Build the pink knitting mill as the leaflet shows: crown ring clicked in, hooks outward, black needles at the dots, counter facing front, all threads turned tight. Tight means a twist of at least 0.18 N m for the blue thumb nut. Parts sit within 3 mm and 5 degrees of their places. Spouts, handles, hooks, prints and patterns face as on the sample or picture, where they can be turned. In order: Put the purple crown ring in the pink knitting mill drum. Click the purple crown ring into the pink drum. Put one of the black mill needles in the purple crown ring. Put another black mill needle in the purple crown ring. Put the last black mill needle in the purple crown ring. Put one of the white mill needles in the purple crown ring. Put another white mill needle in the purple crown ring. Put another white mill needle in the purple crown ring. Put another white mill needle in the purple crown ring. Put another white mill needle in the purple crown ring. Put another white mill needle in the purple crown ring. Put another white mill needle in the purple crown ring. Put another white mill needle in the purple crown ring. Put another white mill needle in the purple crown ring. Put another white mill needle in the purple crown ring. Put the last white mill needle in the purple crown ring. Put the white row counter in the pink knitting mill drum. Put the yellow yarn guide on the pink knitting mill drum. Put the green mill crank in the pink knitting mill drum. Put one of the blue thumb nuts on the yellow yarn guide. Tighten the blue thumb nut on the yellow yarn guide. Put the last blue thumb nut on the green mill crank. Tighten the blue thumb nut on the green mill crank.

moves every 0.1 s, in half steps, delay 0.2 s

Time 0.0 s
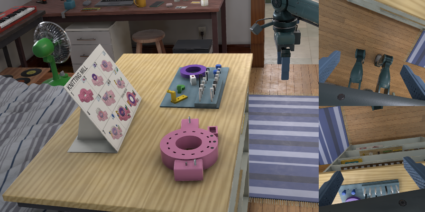C527 R609622636500600500486500401110e671593669 L580636556500600501514500599110e623595496

hold
R500496500 L500496500
R500486500e500486500 L500486500e500486500
R500470500e500470500 L500470500e500468500
R500458500e500458500 L500456500e500458500
R500450500e500454497 L500448500e500456503
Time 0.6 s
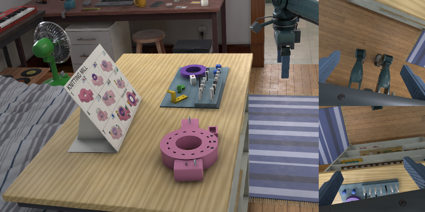C527 R609618636500600500486500401110e671590669 L580633556500600501514500599110e623592496

R500450500e500454497 L500450500e500456503
R500454500e500458497 L500454500e501458501
R500460500e500460500 L500462500e500460500
R500462500e500462503 L500464500e499460499
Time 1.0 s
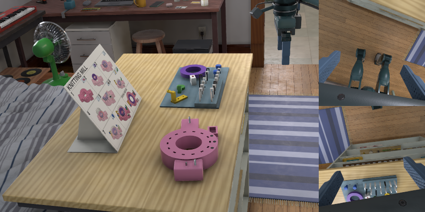C527 R609607636500600500486500401110e671580668 L580622556500600501514499599110e623583496

R500460500e499460501 L500460500e499460499
R500458500e500458500 L500458500e500458500
R500458500e501458499 L500458500e500458500
R500460500e500458500 L500460500e500458500
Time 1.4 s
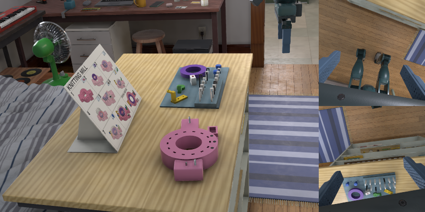C527 R609600636500600500486500401110e671573669 L580614556500600501514499599110e623576496

R500464500e500460503 L500464500e500458497
R500474500e500464506 L500474500e498462496
R500486500 L500486500
hold
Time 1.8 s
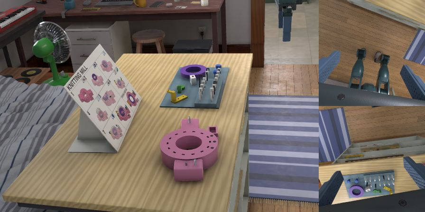C527 R609591636500600500486500401110e671564669 L580606556500600501514500599110e623567496

hold
hold
hold
hold
B504502502
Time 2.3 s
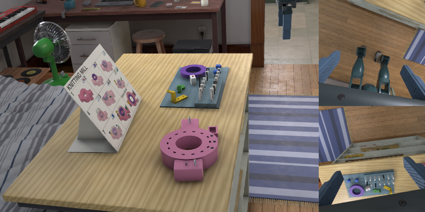C527 R609590636500600500486500401110e671562669 L580605556500600501514500599110e623564496

B513505506
B524509511
B534513516
B543517521
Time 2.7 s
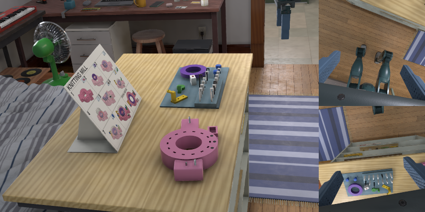C527 R605590635499600500487500401110e668562668 L577605554499600500513500599110e621564495

B550520524
B556522527
B560524529
B561525529
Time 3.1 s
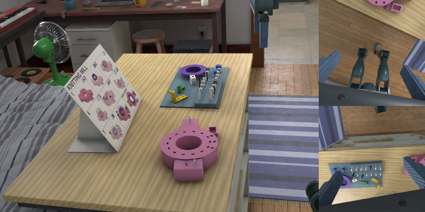C527 R580590623500600500494500400110e644562662 L558605541499600500507500600110e607564486

B561525529
B558524528
B554522526
B549520524
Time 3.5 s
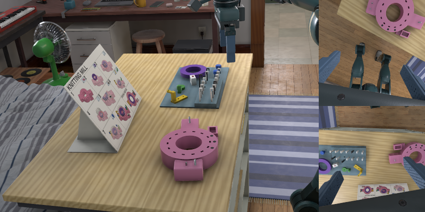C527 R547590605500600500502500400110e607562649 L532605521500600501498499600110e586564470

B542516521
B533513516
B523509511
B513505506
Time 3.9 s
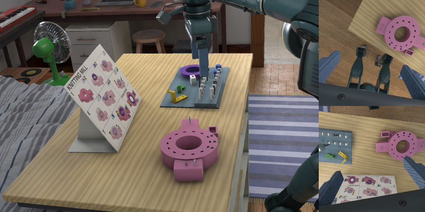C527 R523590589500600500509500400110e579562637 L513605504500600501491499600110e571564457

hold
hold
hold
hold
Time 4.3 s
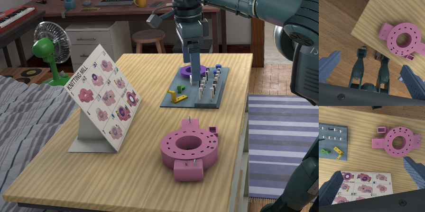C527 R518590585500600500511500401110e570562632 L510605500500600500489499599110e566564452

hold
hold
hold
hold
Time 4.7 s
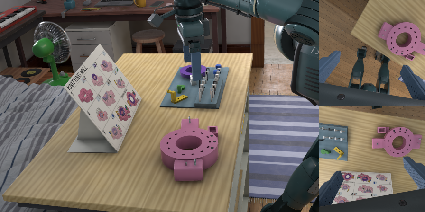C527 R518590585500600500511500401110e570562632 L510605501500600500489500599110e566564452

R499500501
R496496510500504503500
R494492524499508504500
R489490539497512506500e519500515
R487486553498516509500e528500517
R487482566498522511500e532502524
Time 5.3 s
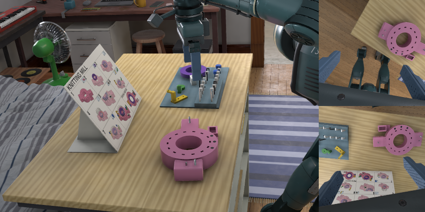C527 R517589588498600500508500400110e571562634 L510605500500600500489499599110e566564452

R487482580496526513500e536506529
R488482594496528513500e541510532
R492484608495530514500e544514534
R497486621495534514500e549518538
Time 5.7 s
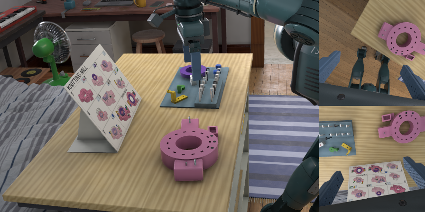C527 R515586602490600498492497400110e578563639 L510605500500600501489499599110e566564452

R504494633492536515500e552526541
R512504642491536513500e550532543
R518514648491538510500e550540543
R524528650489540509500e546546541
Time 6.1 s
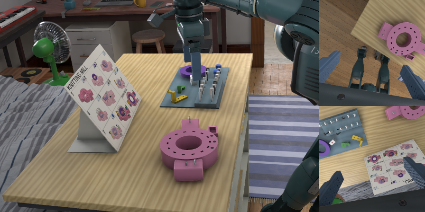C527 R514584631478597497466489407110e591569649 L510605500500600500489499599110e566565452

R529544644488538508500e543552542
R532560641488536505500e537558539
R533578634487534502500e530564538
R531594622487530499500e523568534
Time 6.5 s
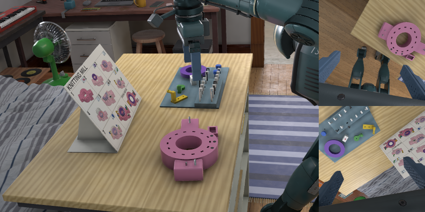C527 R519590659471596495445479419110e598577656 L510605500500600501489499599110e566565452

R527602605488526495500
R520614591488524492500
R512620573490520491500
R504620555491514489500e487566518
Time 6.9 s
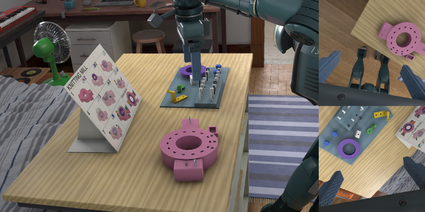C527 R526609686470595492428472436110e603592664 L510605501500600501489499599110e566565452

R496618540492510488500e477566514
R487612526495508488500e469558510
R482602517498504485500e466548502
R478592507501500484500e459544504
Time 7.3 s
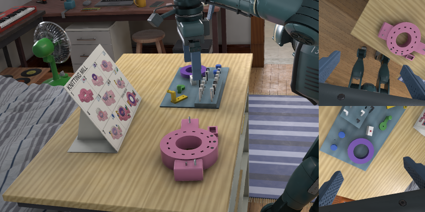C527 R526638699477596487419473448110e599609668 L510605501499600500489499599110e566564452

R474580499502498486500e460538499
R470566495505496488500
R470556495507494490500
R468546493508494491500e460520494
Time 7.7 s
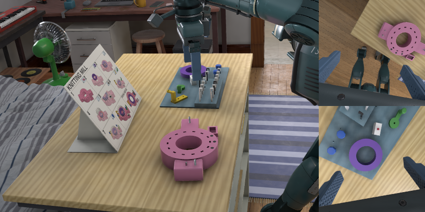C527 R522656700486598487417481448110e592616668 L510605501500600500489500599110e566564452

R468536493509494490500e463508491 Le500496500
R473524494510494492500
R474516496510494492500
R479514497510494492500
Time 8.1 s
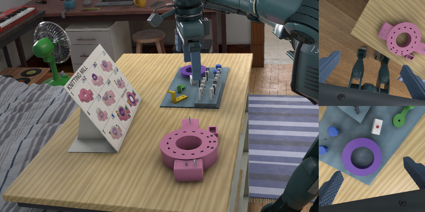C527 R515666699495600492418491443110e582620666 L510605500500600500489500599110e566564452

R483508498507496495500e481496494 Le500502500
R487504499505498497500
R490500499504498498500
hold
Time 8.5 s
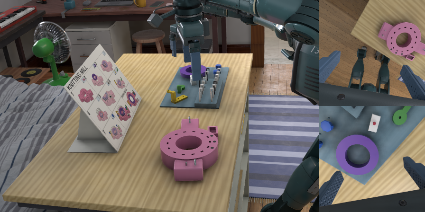C527 R510669698499600498420498440110e578621665 L510605501500600500489500599110e566564452

hold
hold
hold
R500502500500500500460 L501500499
R500510500500500500460 L506500487
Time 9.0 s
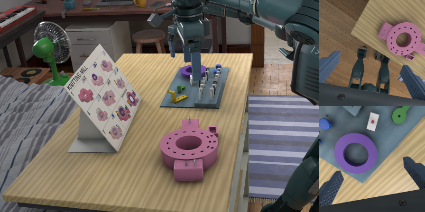C527 R509669698500600500421500439110e576621664 L510605500500600500489500599110e566564452

R500520500500500500460 L512500468
R500540500501500501460 L522500442
R500560500501500501460 L533500422
R499570501500500500461 L539500409e550510427
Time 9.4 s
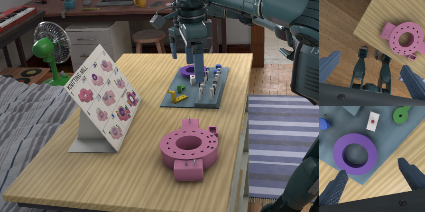C527 R509672698500600500421500439088e576621664 L512605496499600500489500599110e568564449

R499566501500500500500 L542498406e554512431
R500550503 L542500406e555520433
R500532503 L542500403e553526435
R499514501 L540500404e552528439
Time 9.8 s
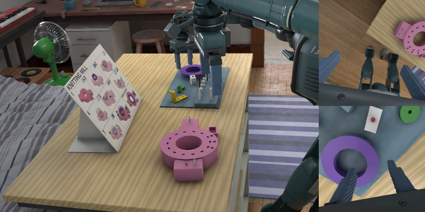C527 R509688698500600500421500439047e576625664 L521605474499600501489499599110e581568430

L540500404e552530445
L540500407e550534451
L536498414e545534459
L526498435e532526470
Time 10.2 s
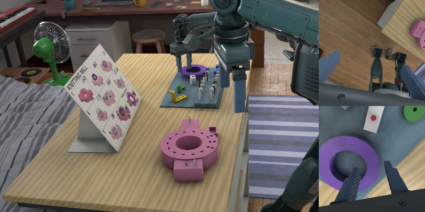C527 R509689698500600500421500439044e575625664 L530605453499600501489499599110e592575418

L518500459e520516483
L508500483
hold
hold
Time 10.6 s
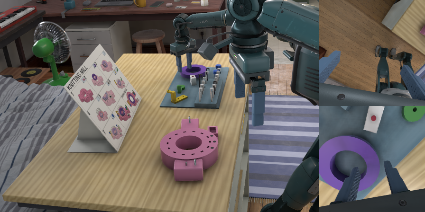C527 R509689698500600500421500439044e575625664 L534605443499600501489499599110e597579413

hold
R501510493
R501522487 L500500500
R501530490
R500530497
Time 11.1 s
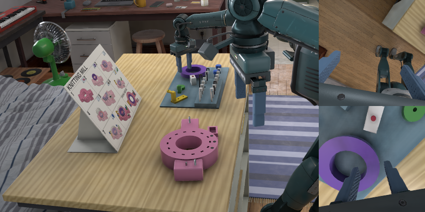C527 R509691697500600500421500439044e576626664 L534605443499600500489500599110e597579413

R500518500
R500506500
hold
hold
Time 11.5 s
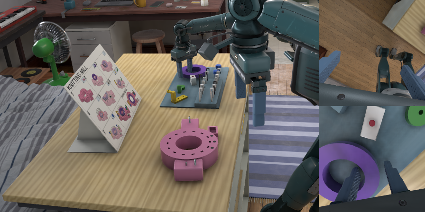C527 R509696697500600500421500439044e575627664 L534605443499600500489500599110e597579413

R500500500500500500460
R500500500500500500460
R500500500500500500460
R500500500500500500467
hold
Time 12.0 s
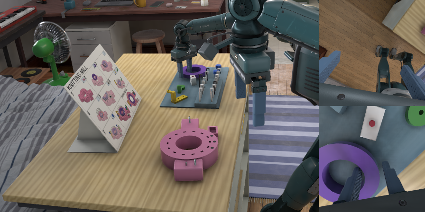C527 R509696697500600500421500439033e576627664 L534605443499600500489500599110e597579413

hold
hold
hold
R500486500
R500468497500502500500
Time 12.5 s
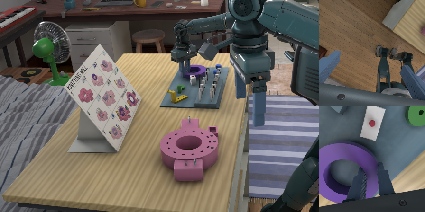C527 R509696697500600500421500439019e576627664 L534605443499600500489500599110e597579413

R499444486500510500500
R497426468500518500500
R497426444501524499500
R496438421499528499500
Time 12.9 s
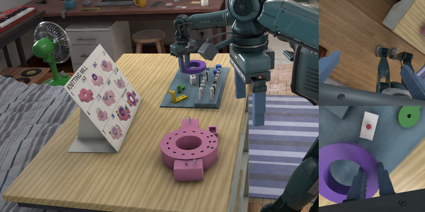C527 R509687695500600500418500443019e577625664 L534605443499600500489500599110e597579413

R492452407499530499500
R492464398500530500500
R490476394500530500500
R490482394497532500500
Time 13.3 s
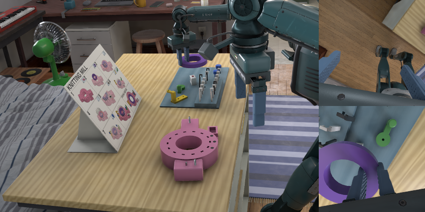C527 R507673674500600501407500464019e582621666 L534605443499600500489500599110e597579413

R490486391497532500500
R490490391499530499500e476500494
R490492394499530499500e470498492
R490494394500530500500
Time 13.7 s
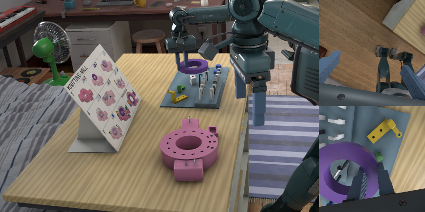C527 R506670654500600501401500484019e581622666 L534605443499600500489500599110e597579413

R491494393500532500500
R491492393497532500500
R490492391497532500500
R490492391500532500500
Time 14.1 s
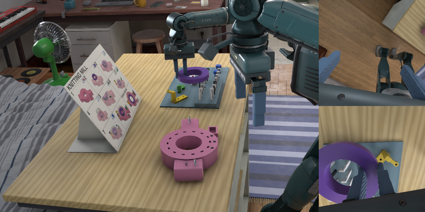C527 R504669631500600501400500507019e573622663 L534605443499600500489500599110e597579413

R490492394500530500500
R490492394500530500500
R490492394500530500500
R490494394499532501500e438502447
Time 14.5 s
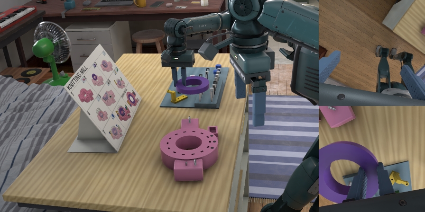C527 R501667607500600501404500529019e560624656 L534605443499600500489500599110e597579413

R491494393497532500500e439498442
R490494394499530499500e440500435
R489500393500530500500e441502428
R489506393499532501500
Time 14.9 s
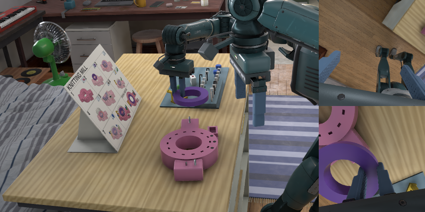C527 R500666584500600500414500550019e547625645 L534605443499600500489500599110e597579413

R492522396499532501500
R492536407500530500500
R493558430500524500500
R496568456499516501500
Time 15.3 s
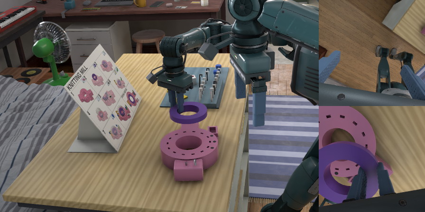C527 R497669562500600500428499569019e535626628 L534605443499600500489500599110e597579413

R498558482499508501500
R500536494
R500514500
hold
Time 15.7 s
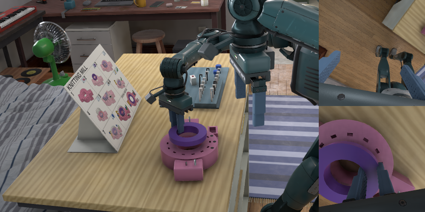C527 R497681553499600501435499576019e532632620 L534605443499600500489500599110e597579413

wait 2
R500500500
R500502500
R501506499
R501508496
R500510497
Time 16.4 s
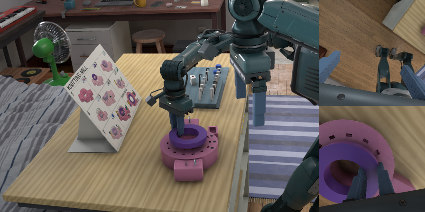C527 R497682553499600500435499576019e532633620 L534605443499600500489500599110e597579413

R500510500
R500510500
R500510500
hold
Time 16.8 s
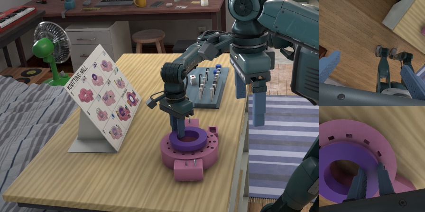C527 R497684553499600500435499576019e532634620 L534605443499600500489500599110e597579413

R500502500
hold
hold
R500502500500500500540
R500502500500500500540
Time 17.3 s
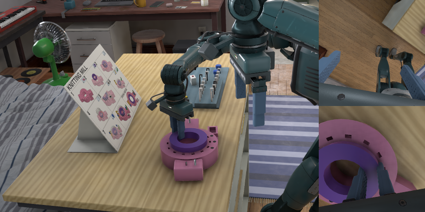C527 R497686553499600500435499576019e532635620 L534605443499600500489500599110e597579413

R500502500500500500540
R500500500500500500540
R500498500500500500540
R500498500500500500540
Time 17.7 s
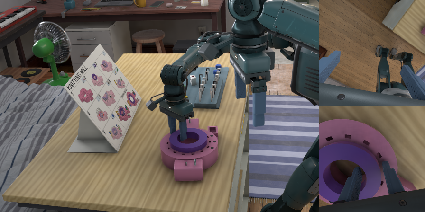C527 R497686553500600500435500576042e532635620 L534605443499600500489500599110e597579413

R500500500
hold
hold
hold
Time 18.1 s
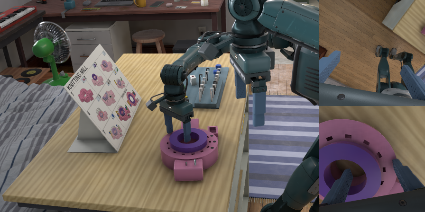C527 R497686553500600500435500576078e532635620 L534605443499600500489500599110e597579413

R500496500
R500484500
R503470497
R512468487
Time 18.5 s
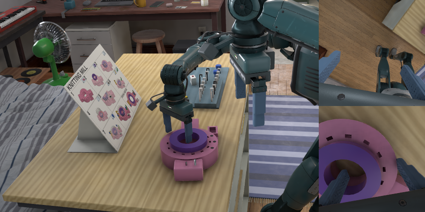C527 R497684553500600500435500576087e532634620 L534605443499600500489500599110e597579413

R523474475
R532488464
R533502460
R523518475
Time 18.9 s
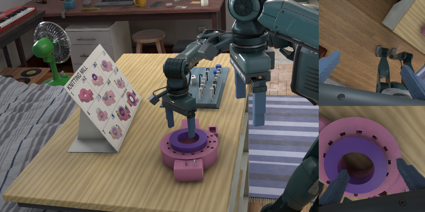C527 R500679549500600500435500576087e531632618 L534605443499600500489500599110e597579413

R511526488
R503528497
R501526499
R500534500
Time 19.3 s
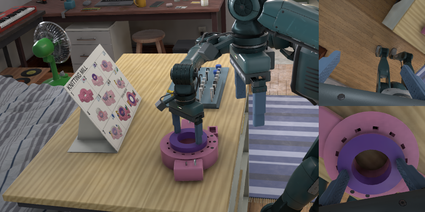C527 R504682544499600500435500576087e530634615 L534605443499600500489500599110e597579413

R500542500500500497500
hold
R500538500
R500528500
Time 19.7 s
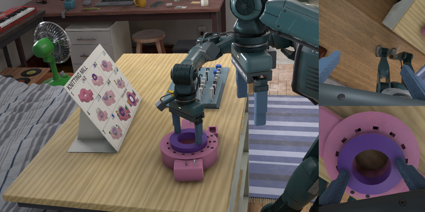C527 R504682544499600500435500576087e530634615 L535605443499600500489500599110e597579413

R500516500
R500504500
R500494500
R500492500
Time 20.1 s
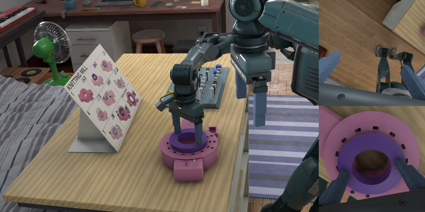C527 R504682544500600500435500576087e530634615 L534605443499600500489500599110e597579413

hold
R500498500
hold
R500496500500500500460
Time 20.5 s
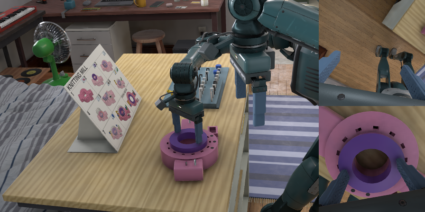C527 R504681544500600500435500576087e530634615 L534605443499600500489500599110e597579413

R502482504500502500460
R502468515500504500460
R508460548501512501460
R516462578501520501460
R518476600500524500463
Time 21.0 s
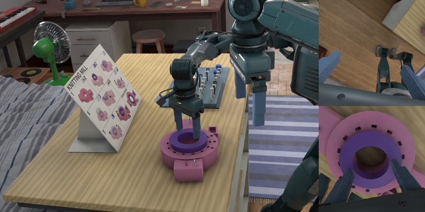C527 R505678546500600500436500577064e530632616 L534605443499600500489500599110e597579413

R519490608500524500500
R519496611500526500500
R519496608501526501500
R519496608501524501500
